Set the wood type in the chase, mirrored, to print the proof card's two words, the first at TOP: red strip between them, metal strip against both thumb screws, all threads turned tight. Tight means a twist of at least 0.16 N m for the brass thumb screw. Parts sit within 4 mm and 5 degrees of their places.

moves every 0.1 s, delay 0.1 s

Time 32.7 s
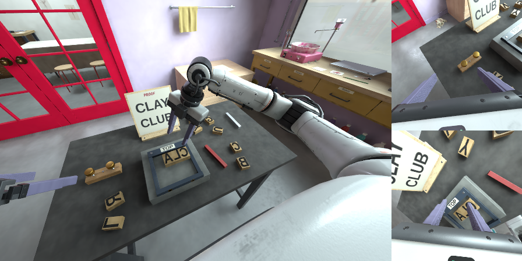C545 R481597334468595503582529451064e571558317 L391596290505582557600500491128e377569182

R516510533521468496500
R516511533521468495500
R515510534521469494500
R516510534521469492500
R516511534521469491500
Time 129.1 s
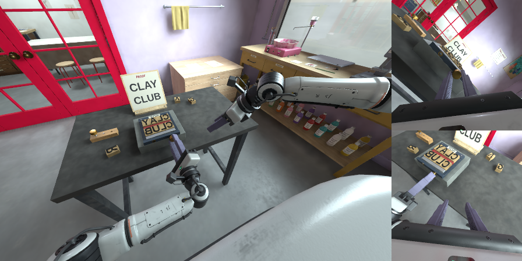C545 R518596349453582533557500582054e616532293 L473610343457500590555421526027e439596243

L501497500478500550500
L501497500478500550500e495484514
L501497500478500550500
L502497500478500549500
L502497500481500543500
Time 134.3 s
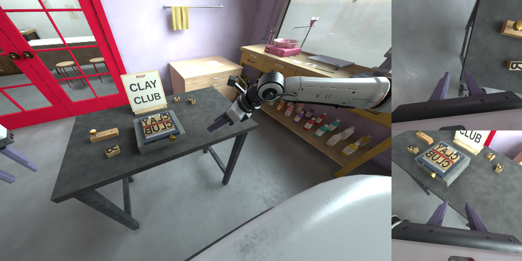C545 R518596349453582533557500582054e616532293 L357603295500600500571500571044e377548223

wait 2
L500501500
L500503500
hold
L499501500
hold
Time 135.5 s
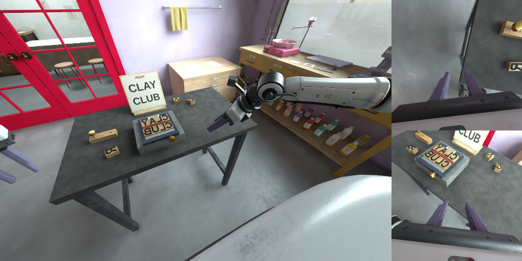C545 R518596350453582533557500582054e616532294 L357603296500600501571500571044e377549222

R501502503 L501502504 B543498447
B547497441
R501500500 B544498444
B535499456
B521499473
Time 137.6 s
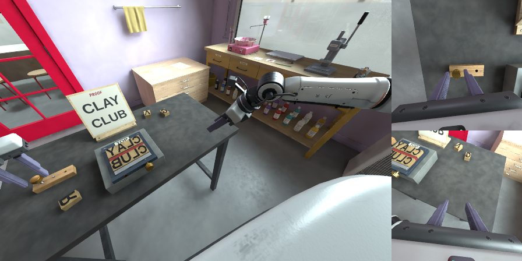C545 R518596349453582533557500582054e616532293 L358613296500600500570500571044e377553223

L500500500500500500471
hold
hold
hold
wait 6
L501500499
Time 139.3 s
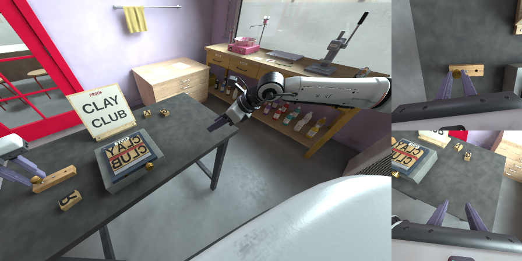C545 R518596349453582533557500582054e616532293 L358613296500600500571500571027e377553223

L500494500
L500492500
L500491500
L500491500
L500489500
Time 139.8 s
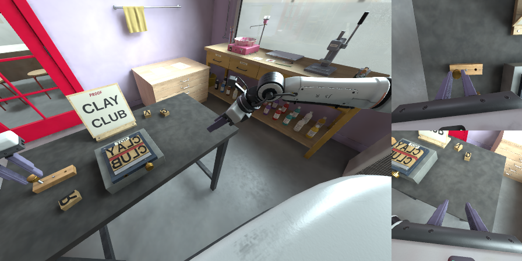C545 R518596349453582533557500582054e616532293 L358609296500600500571500571027e377551223

L500488500
L500486500
L500484500
L500484500
L500485500
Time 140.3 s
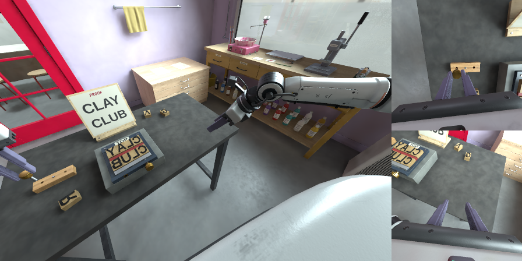C545 R518596349453582533557500582054e616532293 L358602295500600500571500571027e377549224

L501488500
L501492500
L500495500
hold
hold
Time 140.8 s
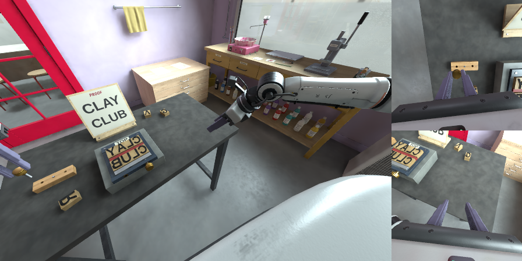C545 R518596349453582533557500582054e616532293 L358597295500600500571500571027e377546224

hold
B496500505
B485500518
B470499536
R499498497 L499498497 B458498551
R499498498 B453498558
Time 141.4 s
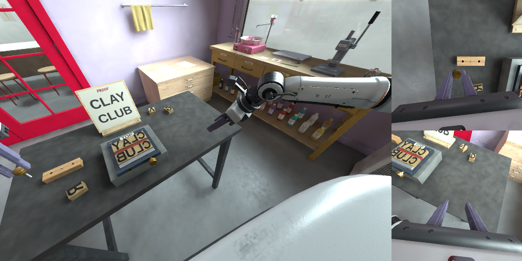C545 R518596349453582532557500582054e616532293 L358598295500600499571501571027e377546224

L500499499 B454498556
B462498547
B474499532
R501501501 L501501502 B489499513
R501502502 L501502503
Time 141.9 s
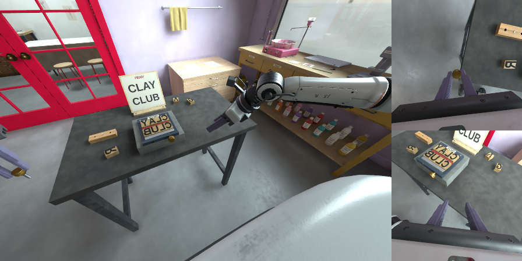C545 R517596350453582533557500582054e616532294 L358597295500600501571500571027e376547225

L501501503
hold
hold
R500499499
hold
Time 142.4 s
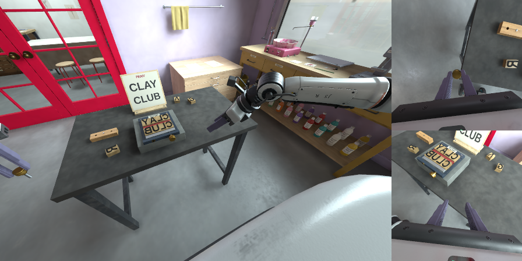C545 R518596349453582533557500582054e616532294 L358597296500600500571500571027e377546225

hold
hold
L506501503502497499500
L513503507503493499500
L524506510505487498500
L535509514508480496500
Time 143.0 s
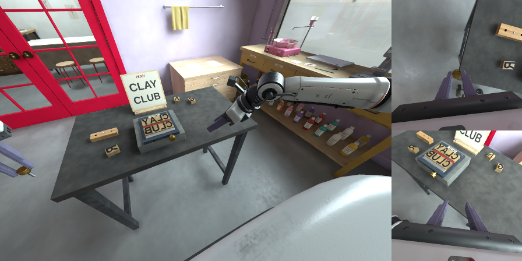C545 R518596349453582533557500582054e616532293 L361598297500600502567498574027e377548224

L544511515509471495500
L550512516509466494500
L552512515508463493500
L550510513508462492500
L548510511508463492500
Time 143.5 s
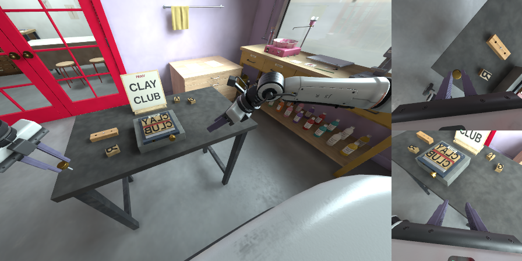C545 R518596349453582533557500582054e616532293 L385604305502598519518481596027e377557220

L547509510509463491500
L546509510509463490500e507517502
L544508510510463489500
L543508509511464488500
L542507509512465487500
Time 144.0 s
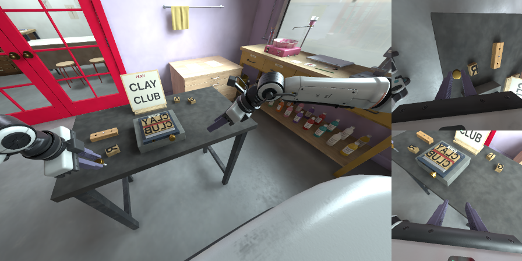C545 R518596349453582533557500582054e616532293 L410609311499593536449468580027e381567221

L541506510513466486500
L539505510515467486500
L538504509517468486500
L536503509520469485500
L534502510523471485500
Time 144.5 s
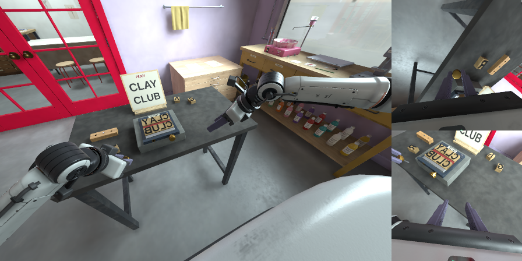C545 R518596349453582533557500582054e616532293 L432613316491582557407473524027e392583224

L532501511525474486500
L529499511527476487500
L526497511530478487500
L523495511533481489500e537526482
L520494510534484491500e534519485
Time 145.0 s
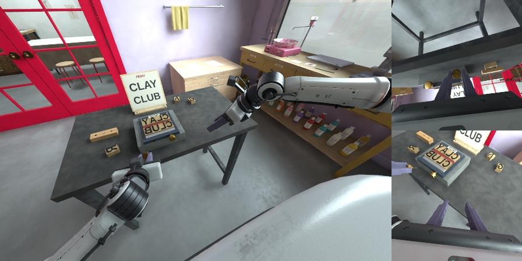C545 R518596349453582533557500582054e616532293 L448613321476556579404498473027e414603219

L517492509533488494500e530514490
L514492507530492496500e525509497
L509493505522495498500
L505495503514498499500
L501497502507499500500
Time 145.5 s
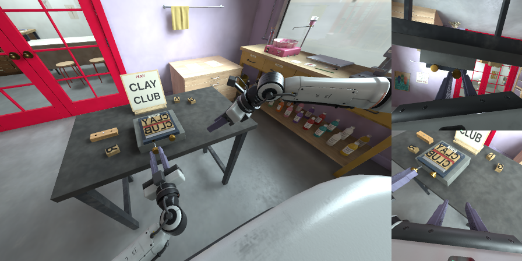C545 R518596349453582533557500582054e616532293 L458610326459506591414533460027e429610215

hold
L499499500
hold
hold
hold
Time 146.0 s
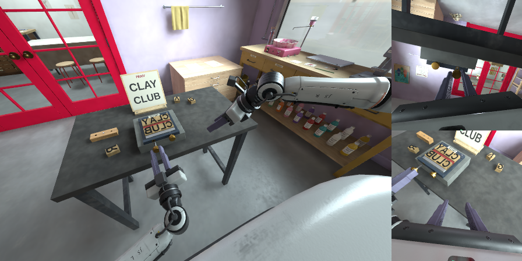C545 R518596349453582533557500582054e616532293 L458609327459501591415535461027e430610215

hold
hold
hold
L500500501
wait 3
L499501501500499500500
L497502502
L497502504
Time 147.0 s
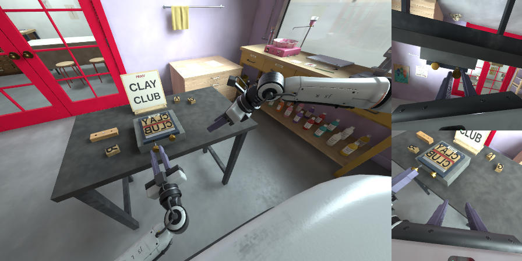C545 R518596349453582533557500582054e616532293 L458610327458501591415535460027e430610216

L497501505
L498500505
L499499504
L499499503
L498500503
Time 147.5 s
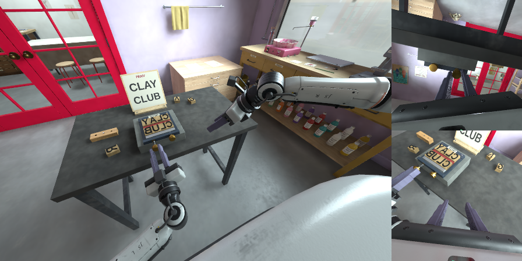C545 R518596349453582533557500582054e616532293 L457610329458501591415535460027e430610217

L498500503
L498500503
hold
hold
hold
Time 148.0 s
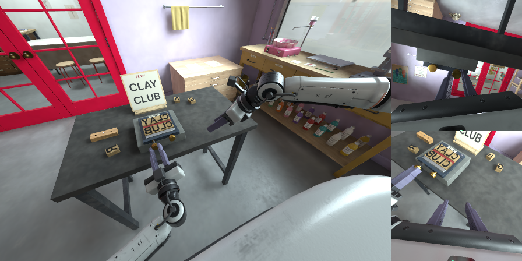C545 R518596349453582533557500582054e616532293 L456610331458501591415535460027e430609218

L499500502
L499500505
L498499506
L498499506
L498500505
L499500504
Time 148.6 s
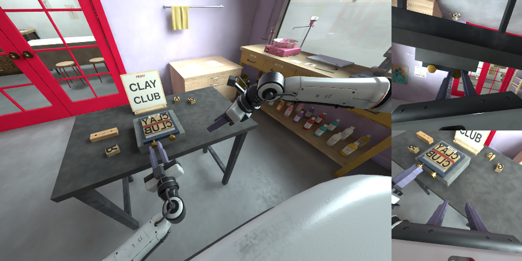C545 R518596349453582533557500582054e616532293 L455610333457501591415535460027e430609219

hold
L499500503499500503500
L499500503494500514500
L499500503488500527500e493495509
L499500503482500538500
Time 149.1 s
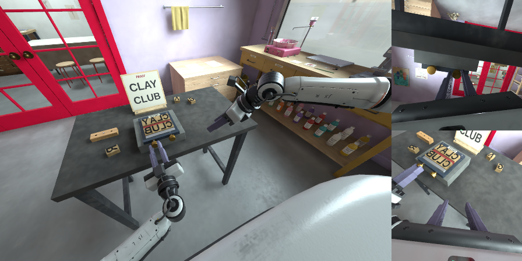C545 R518596349453582533557500582054e616532294 L455610334457500590413526459027e430609220

L499500503478500546500
L499500503477500550500e491491514
L499500503477500550500
L499500503477500550500e492489515
L499500503476499550500
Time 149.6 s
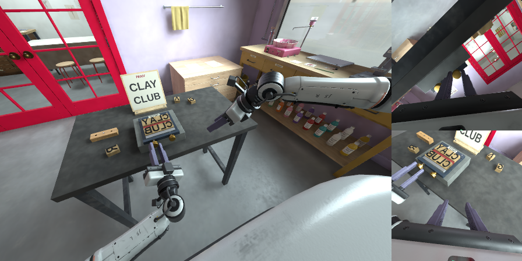C545 R518596349453582533557500582054e616532294 L455610334457500590428439466027e425605226

L500500503476499550500e493489516
L500501503477500550500
L500501503476500550500
L500501503476500550500e493486516
L500501503476500550500
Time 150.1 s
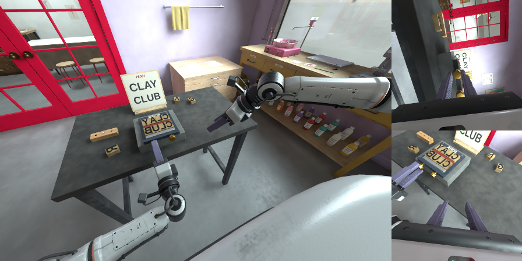C545 R518596349453582533557500582054e616532294 L455610334456500590510401505027e422599233

L500501503476500550500
L500501503476500550500e495484517
L500501503476500550500
L500501503475499550500
L500501503476499549500e499481518
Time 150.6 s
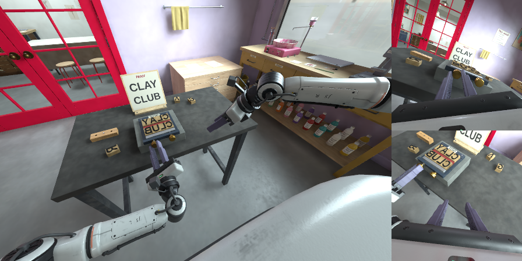C545 R518596349453582533557500582054e616532294 L455610334456498590582458539027e419591241

L500501503476500549500
L500501503476500549500
L500501503479500543500
L500502503484500534510
L500502503490500520500
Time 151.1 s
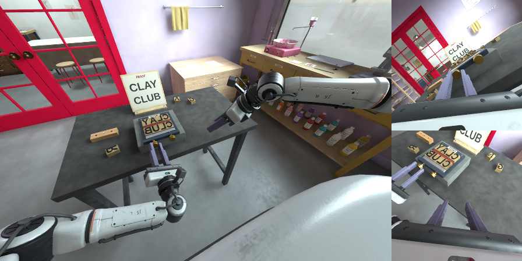C545 R518596349453582533557500582054e616532294 L455610334457499590576552538027e418582250

hold
hold
hold
L500500499
L500500499501500498500
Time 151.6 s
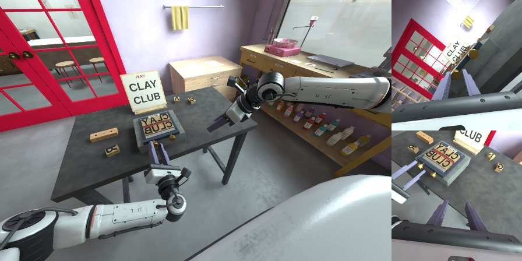C545 R518596349453582533557500582054e616532293 L455610335457499590566568532037e419580251

L500500500507500486500e499503498
L500500500513500472500
L500500500518500460500
L499500499522500453500
L499500499524500450500e501518483
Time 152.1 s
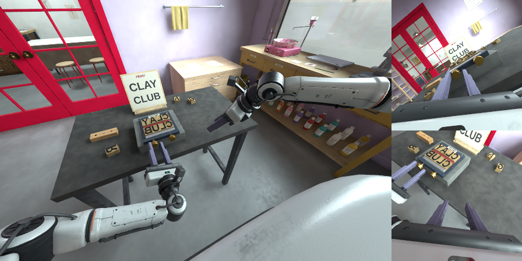C545 R518596349453582533557500582054e616532293 L455610335456499590585532542037e418584248

L500500500525500449500
L500500500525500449500
L500500500525501450500e503515485
L500500500525501449500
L500500500524501449500
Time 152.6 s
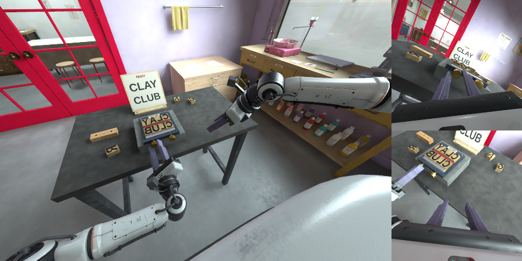C545 R518596349453582533557500582054e616532293 L455610334456499590567433532037e420594239

L500500500524500449500e506513486
L500500500524500449500
L500500500524500449500
L500500500524501449500e506510486
L501500500525501449500
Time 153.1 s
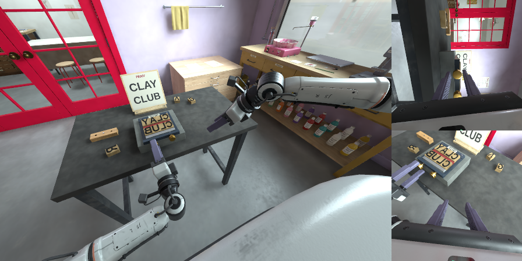C545 R518596349453582533557500582054e616532293 L454610335456501590479403490037e423601230

L500500500525500449500e508509488
L500500500524500449500
L500499500524501449500
L501500499524501449500e508507488
L500500500524500449500
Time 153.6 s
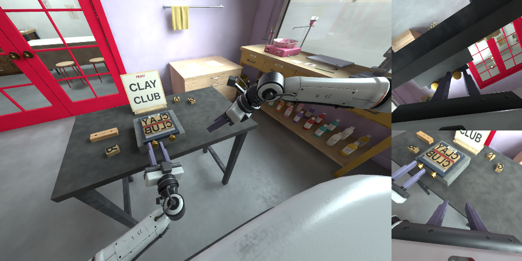C545 R518596349453582533557500582054e616532293 L455610335457501590413474459037e428607223

L500500500524500449500
L500500500525501449500e508506491
L500499500525501449500
L500500500524501450500
L500500500521500456500e508504493
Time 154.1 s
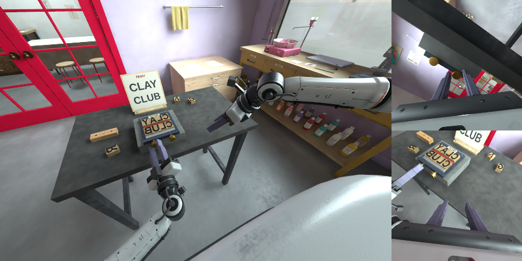C545 R518596349453582533557500582054e616532293 L455610335458499591437572471037e433610218

L500500500516500466478
L500500500509500481500
hold
hold
L500500500500500500500
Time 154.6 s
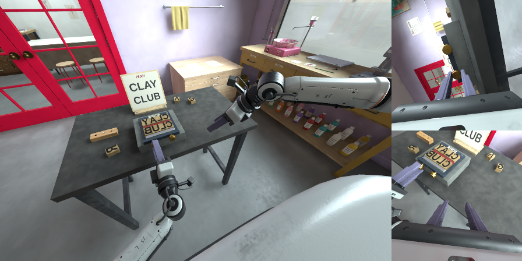C545 R518596349453582533557500582054e616532293 L455610335457499590482598492027e436611215

hold
hold
L500500500493500514500
L500500500486500529500e492497505
L500500500481500540500
L500500500477500547500
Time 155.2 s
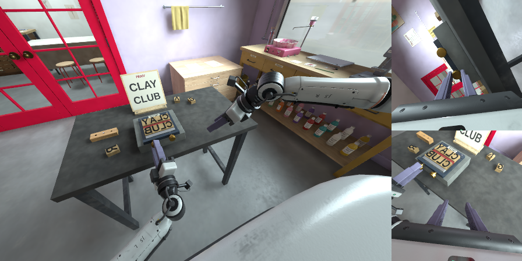C545 R518596349453582533557500582054e616532293 L455610335458499591455587480027e435611216

L500500500476499551500e490494510
L500500500476499551500
L500500500476499551500
L500500500476499551500e491493512
L500500500476499551500
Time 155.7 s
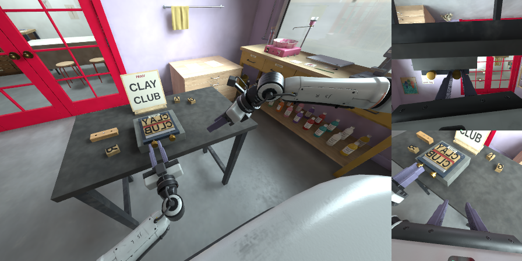C545 R518596349453582533557500582054e616532293 L455610335458500591409501458027e429608221

L501500500476499551500e493492514
L501500500476499551500
L501500500476499552500
L501500500476499552500e493489515
L501500500476499551500
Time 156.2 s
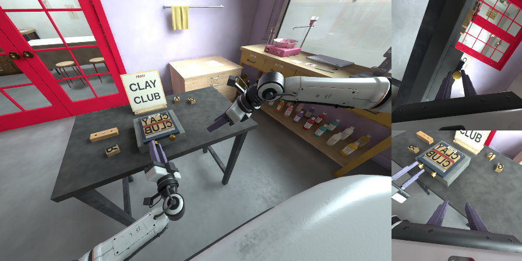C545 R518596349453582533557500582054e616532293 L454610335457501590456413479027e425603227

L501501500476500551500
L501501500476500551500e493488515
L501501500476500551500
L502501500475500551500
L502501500475499551500e496485516
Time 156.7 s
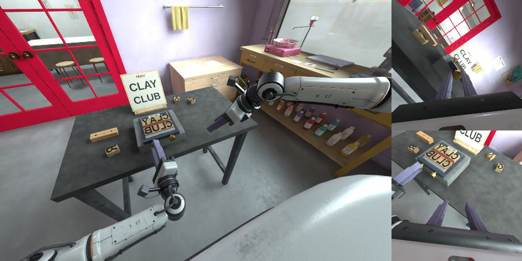C545 R518596349453582533557500582054e616532293 L454610335456499590548415523027e420597236

L502501500475499551500
L501501500475500551500
L501502500475500550500e498482517
L501502500476499550500
L501502500476499550500
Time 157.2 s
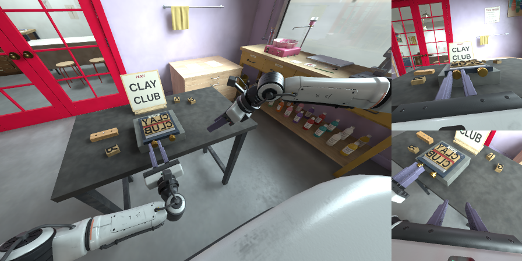C545 R518596349453582533557500582054e616532293 L454610335457498590590505543027e418588244

L501502500479499544500
L501502500483499534510
L501502500490499519500e502491509
L501502500496500507500
L501502500499500501500
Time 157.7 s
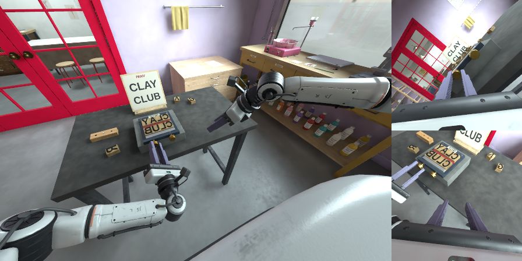C545 R518596349453582533557500582054e616532293 L454609335457498590566567533027e418580251

hold
hold
L500499500501500497500
L500499500507500485500
L500500500514500472500
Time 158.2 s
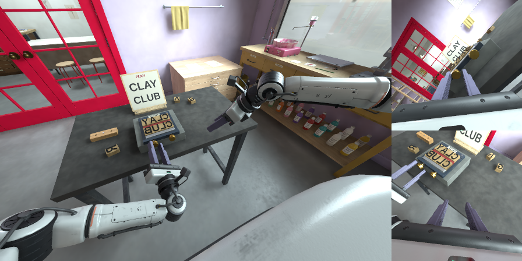C545 R518596349453582533557500582054e616532293 L455610335457499590569564534037e419580251

L500501500519500460500
L499500500522500453500
L499499500524501450500e501516484
L500500500525501449500
L500500500524500449500
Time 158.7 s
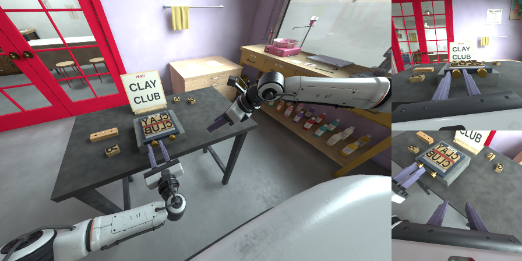C545 R518596349453582533557500582054e616533293 L454610335456499590588478542037e419589244

L500500499524500449500e504516485
L500500500525500449500
L500500500525501449500
L500500500524501449500e505512486
L500500500524500449500
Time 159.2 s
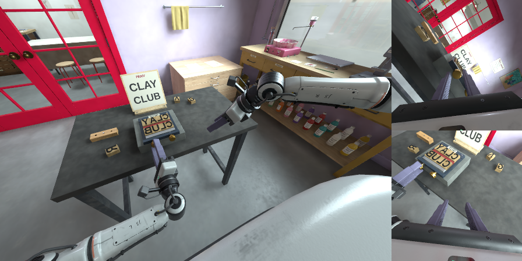C545 R518596349453582533557500582054e616532293 L454610335456500590525404512037e421598235

L500500500524500449500
L500500499524501449500e507510486
L500500499525501449500
L500500500525500449500e508509488
L501500500524500449500
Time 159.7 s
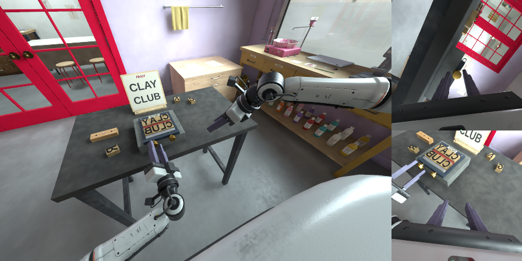C545 R518596349453582533557500582054e616532293 L454610335457500590436430469037e425604227

L501500500524501449500
L500500500524501449500e507507489
L500500500524501449500
L500499500525500449500
L500500500524500448500e509505491
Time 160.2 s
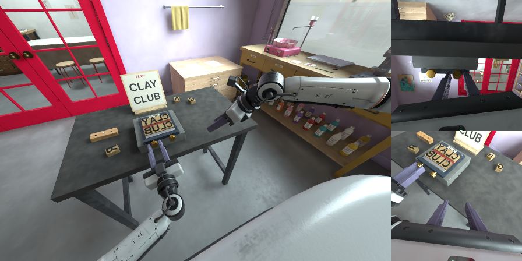C545 R518596349453582533557500582054e616532293 L455610335458500591411518458037e430608221

L500500500524501448500
L500500500524501450500
L500501500521500457500e508504493
L500500500517500466478
L500499500510500480500
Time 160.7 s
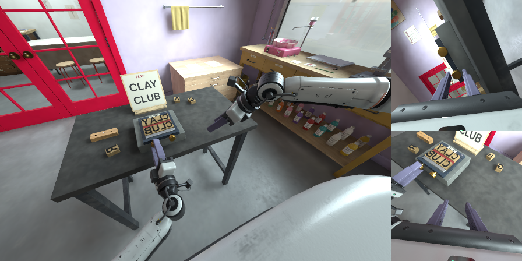C545 R518596349453582533557500582054e616532293 L455610335457499590473596488037e435611216

hold
hold
hold
hold
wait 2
L500500500493500514500
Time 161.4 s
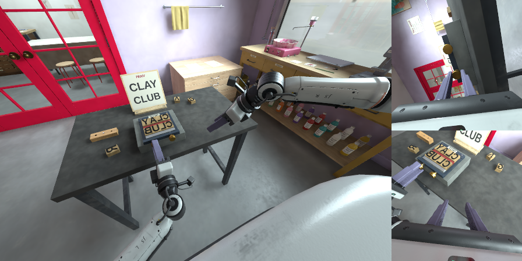C545 R518596349453582533557500582054e616532293 L455610335457499590484599494027e436611215

L500500500486500529500
L500500500480500541500e490496508
L500500500477499548500
L500500500476499550500e490494510
L500500500476499551500
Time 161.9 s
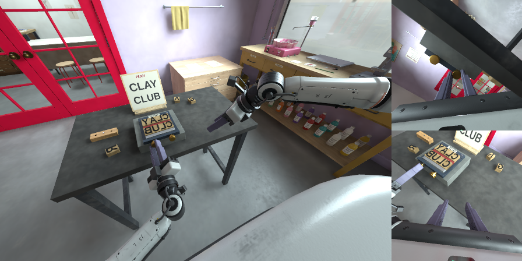C545 R518596349453582533557500582054e616532293 L455610335458499591428561467027e433610218

L500500500476499551500
L500500500475499551500e491493512
L500500500475499552500
L500500500476499552500
L501500500476499551500e492491514
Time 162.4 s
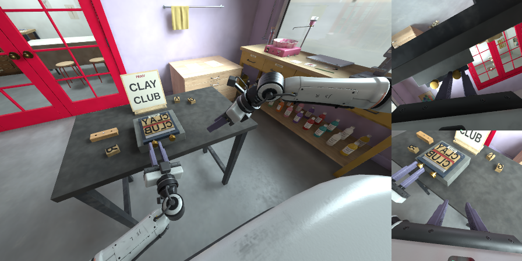C545 R518596349453582533557500582054e616532293 L454610335457501590417460461026e427606223

L501500500476499551500
L501501500476500552500
L501501500476500552500e493489514
L501501500476500551500
L501501500476500551500
